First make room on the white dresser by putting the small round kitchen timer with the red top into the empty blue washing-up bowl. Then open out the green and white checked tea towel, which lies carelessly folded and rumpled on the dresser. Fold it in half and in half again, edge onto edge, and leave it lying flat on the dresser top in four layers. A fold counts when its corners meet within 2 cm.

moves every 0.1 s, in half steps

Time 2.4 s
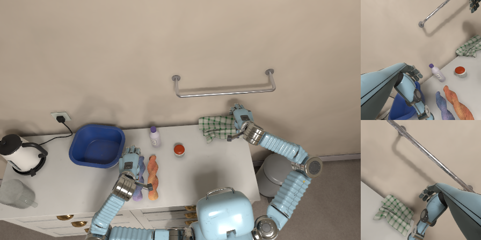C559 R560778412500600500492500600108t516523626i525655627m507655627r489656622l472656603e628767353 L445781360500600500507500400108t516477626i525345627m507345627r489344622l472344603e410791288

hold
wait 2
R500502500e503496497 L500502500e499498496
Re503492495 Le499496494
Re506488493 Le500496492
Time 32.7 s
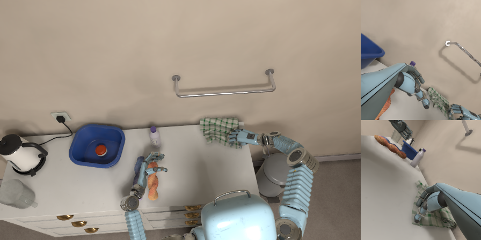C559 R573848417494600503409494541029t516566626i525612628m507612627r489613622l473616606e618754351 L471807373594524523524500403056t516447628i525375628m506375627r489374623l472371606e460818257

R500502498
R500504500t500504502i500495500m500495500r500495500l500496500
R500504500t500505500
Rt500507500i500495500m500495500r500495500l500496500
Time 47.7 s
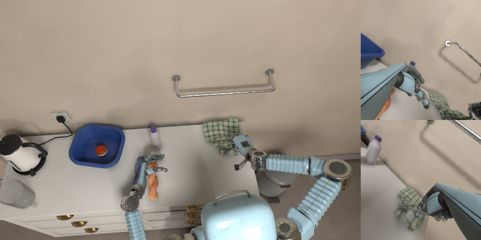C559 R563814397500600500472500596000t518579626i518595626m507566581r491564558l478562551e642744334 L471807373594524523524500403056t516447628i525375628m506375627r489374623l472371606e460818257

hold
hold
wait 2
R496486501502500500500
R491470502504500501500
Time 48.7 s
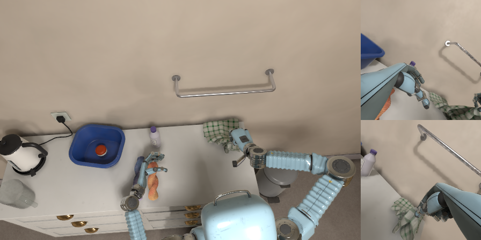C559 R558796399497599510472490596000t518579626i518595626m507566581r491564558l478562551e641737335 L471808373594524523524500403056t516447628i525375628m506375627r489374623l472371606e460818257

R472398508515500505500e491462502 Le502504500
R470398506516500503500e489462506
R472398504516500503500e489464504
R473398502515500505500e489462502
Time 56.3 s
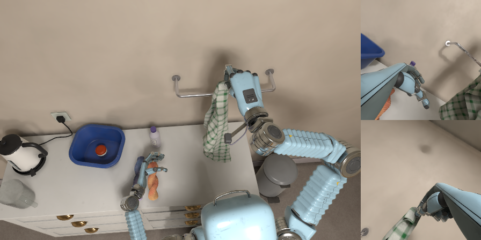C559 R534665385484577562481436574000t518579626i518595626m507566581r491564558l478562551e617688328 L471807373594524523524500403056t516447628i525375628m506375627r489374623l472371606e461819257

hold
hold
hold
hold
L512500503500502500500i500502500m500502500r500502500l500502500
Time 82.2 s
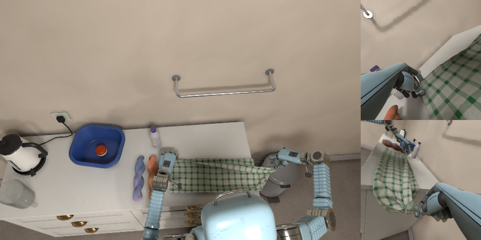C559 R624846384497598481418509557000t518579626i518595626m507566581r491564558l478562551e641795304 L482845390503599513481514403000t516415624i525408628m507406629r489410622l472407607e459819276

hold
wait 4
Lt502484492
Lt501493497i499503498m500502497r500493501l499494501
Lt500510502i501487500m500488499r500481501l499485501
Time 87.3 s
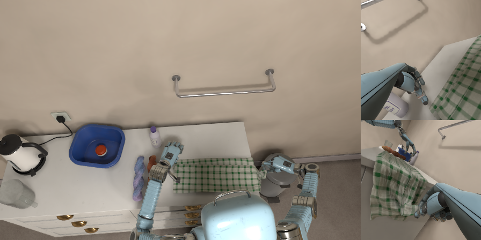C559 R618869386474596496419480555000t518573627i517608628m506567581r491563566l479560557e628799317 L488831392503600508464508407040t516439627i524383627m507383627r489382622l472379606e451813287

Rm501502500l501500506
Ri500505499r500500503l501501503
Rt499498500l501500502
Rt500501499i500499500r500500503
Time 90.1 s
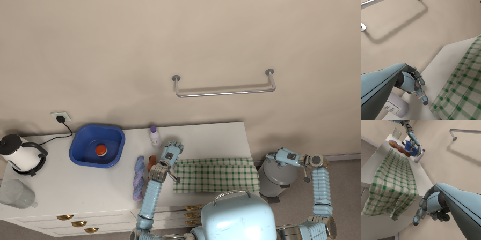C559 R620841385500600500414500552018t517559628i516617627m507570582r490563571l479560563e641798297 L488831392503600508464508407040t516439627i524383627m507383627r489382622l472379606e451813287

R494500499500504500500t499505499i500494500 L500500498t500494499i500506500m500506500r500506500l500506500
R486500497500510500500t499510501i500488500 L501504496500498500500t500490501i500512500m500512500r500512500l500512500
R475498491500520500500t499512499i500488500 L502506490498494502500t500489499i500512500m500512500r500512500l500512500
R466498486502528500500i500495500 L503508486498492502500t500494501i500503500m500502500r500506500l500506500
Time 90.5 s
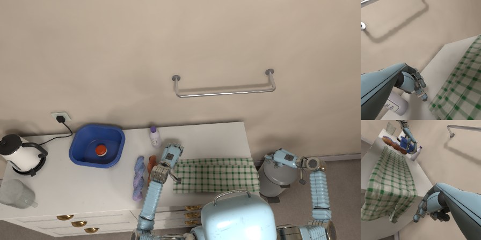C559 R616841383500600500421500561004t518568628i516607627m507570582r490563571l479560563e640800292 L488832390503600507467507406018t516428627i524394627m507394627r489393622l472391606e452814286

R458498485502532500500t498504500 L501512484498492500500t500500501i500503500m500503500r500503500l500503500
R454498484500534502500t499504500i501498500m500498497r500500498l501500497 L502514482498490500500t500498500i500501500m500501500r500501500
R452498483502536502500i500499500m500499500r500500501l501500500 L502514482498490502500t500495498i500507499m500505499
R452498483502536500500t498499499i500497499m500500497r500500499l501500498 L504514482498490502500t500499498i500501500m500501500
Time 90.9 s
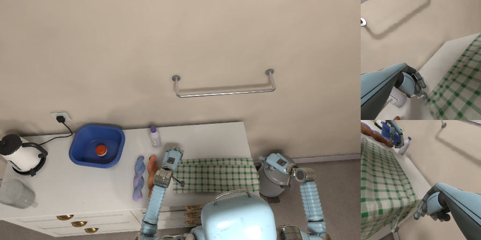C559 R606841380500600501439499580000t518574627i517606627m507568582r490563570l479560562e637806280 L489835387502600505474506404011t516424627i525398627m507396627r489395622l472392606e455816282

R452498483502536500500t498499500i500496499m500499496r500500497l501501497 L502512482498490502500
R452498485502536502500t498498499i500499500m500501500r500500501l501500501 L502514482496490501500
R452500485500536502500t498500499l501500502 L501514484498492502500
R454504486500536500500l501500502 L501514484498490502500
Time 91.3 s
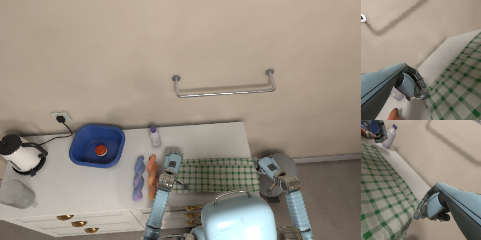C559 R596840377499600501464499593000t517573626i517605627m507568581r491563571l479560563e626813272 L489838383501600504481504402014t516426626i525396627m507396627r489395622l472392606e459818278

R459512489502534500500 L502524480498488500500
R466518495502530500500i500499500 L503530476498486500500
R476518497500522500500 L502526480498488500500
R486512499500514498500 L502516490500492500500
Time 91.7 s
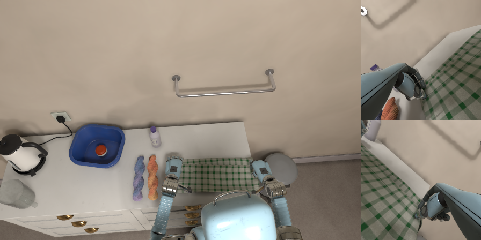C559 R589844375499600502483498599000t517574626i517605627m507568581r491563571l479561563e611820268 L490843379501600502490503401014t516426626i525396627m507396627r489395622l472392606e464821272

R494506501 L501508496
R498502500
hold
hold
R500508500 L500508498
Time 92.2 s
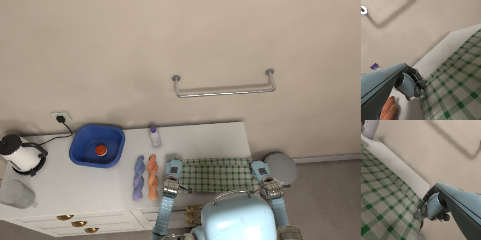C559 R589844376500600503485497599000t517574626i517605627m507568581r491563571l479561563e608821267 L490844378501600503491503400014t516426626i525396627m507396627r489395622l472392606e465821271

R500516498 L501516496
R500520498 L501520494
R500518498t499498500i500501500 L501518496t500502500i500498500m500498500r500498500l500498500
R500510502 L500512500
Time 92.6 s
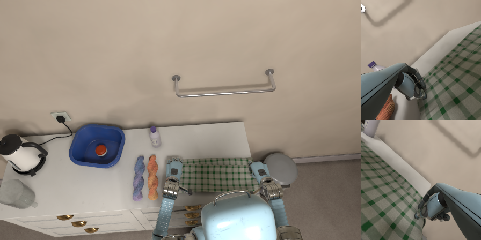C559 R589848375500600503484497599000t517573626i517605627m507568581r491563571l479561563e608821266 L490848377501600503491503400015t516426626i525396627m507395627r489394622l472392606e466822269

R499504504t499497502i500503500 Lt500503502i500496500m500496500r500496500l500496500
R499502504t499496502i499503500 L501500504
R499502504t499500501i499504500 L501500506498500502500i500495500m500495500r500496500l500496500
R499502504t500496497 Lt501503497m500496500
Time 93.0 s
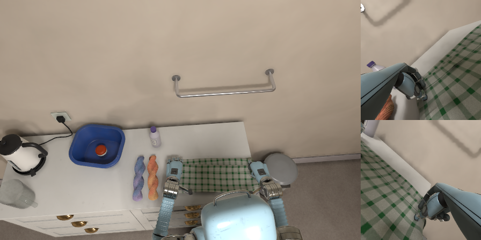C559 R588848376500600503484497599002t516570628i516609627m507569582r491563571l479561563e608821267 L490848378500600502491502400021t516429628i525392627m507392627r489390622l472388606e466822270

R499502504t501499496i500503500 L499502504t501501496i500496500m500494500r500497500l500496500
R499502504t501500497 L501502506t501503497m500495500
R499500506t499497500i500503500 L501500506t500506500i500496500m499494500r500496500l500496500
R499500506t499495503i500504500 L501500504t500504503m499495501r500497500
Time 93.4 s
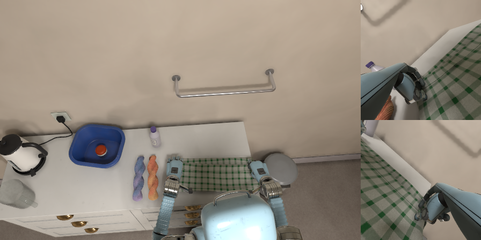C559 R588848377500600503484497599004t517569625i516611627m507569582r491563571l479561563e608821268 L490848379500600502491502400027t517431624i525388627m507387627r489388622l472384606e466822271

R499500504498500502500t499494502i500505500 L499500504t499507503i500495501m499494501r500496500l500497500
R499500504t500492500i500506500 L499500504t500503501
R501504504t500501497i500502500 L499502504498500500500t500496497i501500500m500499500r500499500l501500500
R501502504t500499498i500506500 L501502504t500502498i500498500m501496500r500497500l500497500
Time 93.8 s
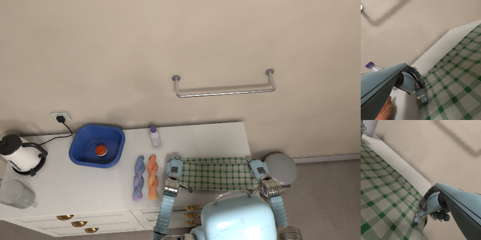C559 R588848378499600502484498599017t517560627i516616627m507570582r491563571l479561563e608821269 L490848380500600501491502400039t516437628i525383628m506381627r489384622l472381606e466822272

R499500504t500498499i500507501 L501502506t500504499i500497500m501496500r500496500l500496500
R499500506t499494500i500508501 Lt500507501i500495500m501494501r500496500l500495500
R499502506 L501500504
Rt499496500 Lm500498500
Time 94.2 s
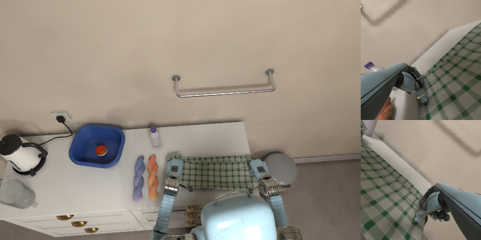C559 R588848379499600502484498599019t517560627i516623628m507569582r491563571l479561563e608821270 L490848381500600501491501400047t516441627i525379627m507377628r489380622l472376606e466822273

Rt499497500i500501500 L500502502t500501500
Rt499497500i500500499 Lm500498500r500503500l500504500
Ri500499500 Lt500497500i500502500m500501500
Rt499497500 Lt500495500i500503500r500503500
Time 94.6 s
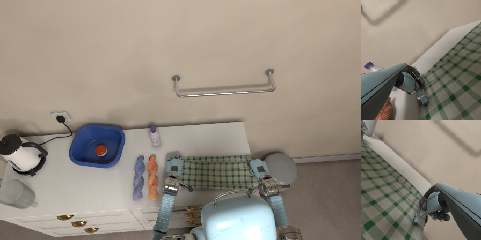C559 R588848379499600502484498599021t517559627i516623627m507569582r491563571l479561563e608821270 L490848381500600501491501400048t516442628i525379627m507376627r489381622l472379606e466822273

Ri500499500 Lm500502500
Ri500499500 Lr500502500l500501500
Ri500498500 Lt500499500m500502500l500502500
Rt499498500 Li500501500r500502500
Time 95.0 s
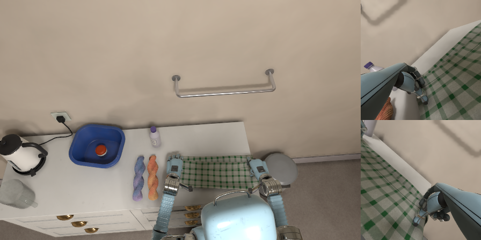C559 R588848379499600502484498599021t517558627i516622627m507569582r491563571l479561563e608821270 L490848381500600501491501400042t516438628i525381627m507378627r489383622l472380606e466822273

Rt498498500
Lt500501500l500501500
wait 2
Ri499499500
hold
Rt499499500
Lt500501500
Rt499500500i501500501
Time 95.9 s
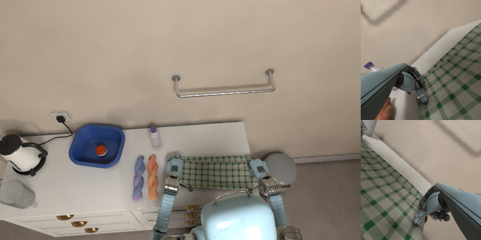C559 R588848379499600502484498599021t516557628i515620627m506569582r491563571l479561563e608821270 L490848381500600501491501400042t516439628i525382627m507379627r489385622l472382606e466822273

R500502498502500498500 L500502498502500500500
R500502498506500499500t499498500i501502501 L500502498506500499500
R500504500t498497500i500502500 L500502500506500499500t500501500i500499500r500499500l500499500
R500504502t498496500i500503500 L500504502t500503500i500498500r500497500l500496500
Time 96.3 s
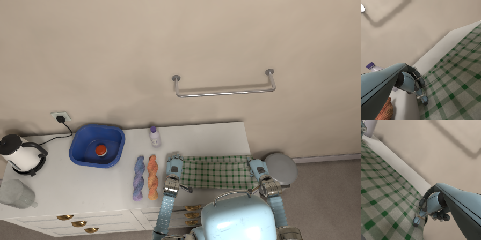C559 R588848379500600505485495599022t516557628i516621628m506569582r491563571l479561563e607821269 L490848381500600504491504401042t516439628i525382627m507379627r489385622l472382606e466822272

R499504504t498495500i500504499 L501504504t500507500i500495500m500497500r500491500l500492500
R501504504t499495500i500504499 L501504506t500504500i500498500m500499500r500494500l500494500
R501504504t499493500i500506500 L501504506t500509500i500494500m500495500r500492500l500492500
R501504504i500503500 L501504504498500500500t500506500i500498500m500498500r500498500l500497500
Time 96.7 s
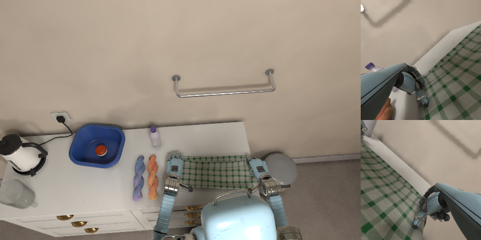C559 R588848380500600504485496599030t516552628i516627628m506568582r491563571l479561563e607822270 L490848382500600504491504401052t516445628i525376627m507376627r489375623l472372607e467822273

R499504504t499493500i500503500 L501504504t500510500i500494500m500493500r500494500l500494500
R499504504t499492500i500503500 L499504504i500498500m500496500r500498500l500498500
R499504504498500500500 L499504504t500511500i500495500m500492500r500495500l500495500
R499506504t500493499i500504500 L499504504m500496500
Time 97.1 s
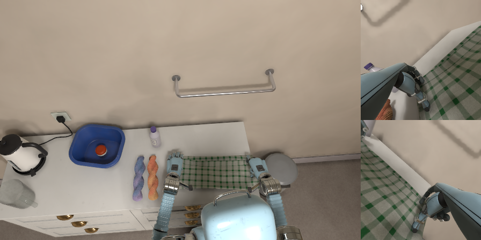C559 R587848382500600503485497599038t515545628i516630628m507569582r491563571l479561563e607822272 L490848384501600504491504400067t516454628i525372628m507369627r489371623l472368607e466822274

R501504504i500504500 L501504504t500509499i500495500m500496500r500495500l500495499
R502504502t501494499i500504500 Lt501508499i500495500m500496500r500495500l500495499
R499504504 L500504502
R499504504t500496499 L499504504500500500500i500497500l500498500
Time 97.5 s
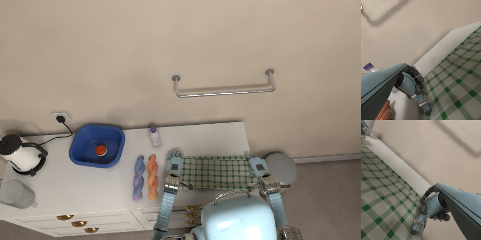C559 R587848383500600503485497599045t516540627i516634628m507569582r491563571l479561563e607822273 L491848384501600503491503400079t517462627i525367628m507366627r489366623l472362606e467822275

Rt500499500i500499500 L499504504t500501500i499500500m500500501r500505500l500506500
Rt500504500i500496500m500500498r500500499l501500499 Lt499495501i500503500m500502500r500507500l500507500
Rt500507501i500492501m500499496r500500496l501500496 Lt499491501i500506500m500504500
Rt500507501i500492501 Lt500487501i500508500m500505500
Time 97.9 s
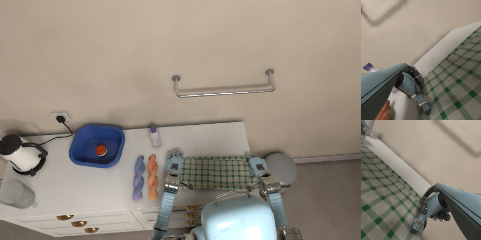C559 R588848383500600503485497599039t516543628i516628628m507569580r491563569l479561560e607822273 L491848384501600503491503400072t516458628i525370627m507368627r489372623l472369606e467822276

Rt500506501i500495500m501499496r500500496l501500496 L500504502t500491501l500501500
Rm501499496r500500496l501500497 Lt500494500i500504500m500504500r500504500l500504500
Rt500504500l501500497 Lt500496500i500503500m500505500r500506500l500506500
Rm500499496r499500497l501500497 Lt500498500
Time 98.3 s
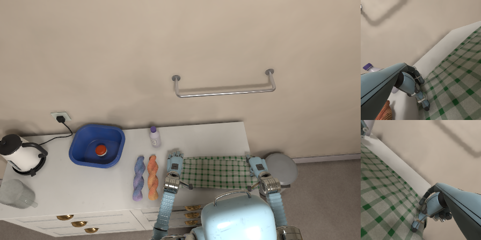C559 R588848383500600503485497599034t516546628i516625628m507569578r491562564l479561556e607822273 L491848385501600503491503400060t516451628i525376627m507373627r489377623l472374606e467822276

Ri500501500m500499496r499501498l500501498 Lt500498500i500502500m500503500r500504500l500504500
Rm500499496r499501500l501500500 Li500502500m500502500r500503500l500504500
Rt500503500r500501502l501500502 Lr500503500
Rm500499499r500501503l501499503 Lm500502500
Rt500502500m500499501r500501503l501500503 Lr500502500l500501500
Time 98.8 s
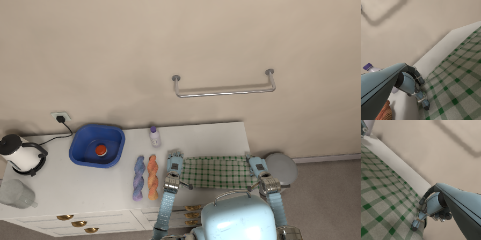C559 R588848383500600503485497599033t517548628i516626628m507569576r491563566l479561558e607822273 L491848385501600503491503400057t516450628i525378627m507376627r489381623l472379606e467822276

Rr499500503
Rm501499502l501500502 Ll500501500
Rr500500502
R499496504l501500501 L500496502
R499488506m500499502r500500501l501500501 L499488506
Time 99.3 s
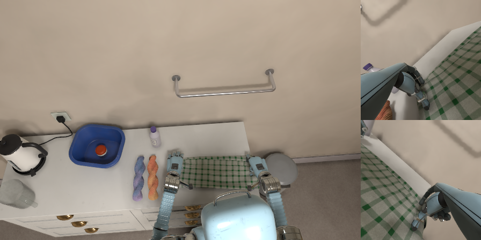C559 R588848383500600503484497599033t517548628i516626628m507569578r491563569l479561560e607822274 L491848385501600503491503400056t516450628i525378627m507377627r489382623l472379606e467822276

R498472510 L499472512500500500500
R499458514500500502500t499499500i500505500m500500502r500500503l501500502 L499458514498500502500t500506500i500489500m500490500r500484500l500484500
R499460514498500502500t499496500i500508500m500500502 L499460514t500507500i500488500m500489500r500483500l501486501
R500472510t499496500 L499470512e505498522
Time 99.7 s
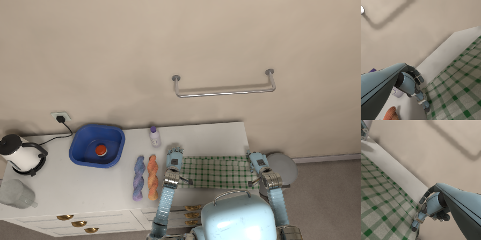C559 R587840386499600502484498599038t517546628i516632628m507569580r491563572l480561562e608821279 L490840388500600502491502400071t516455628i525368627m507368627r489367623l473366607e466821281

R501484506m500500502 L501484506l500495500e508500512
L502494500
hold
hold
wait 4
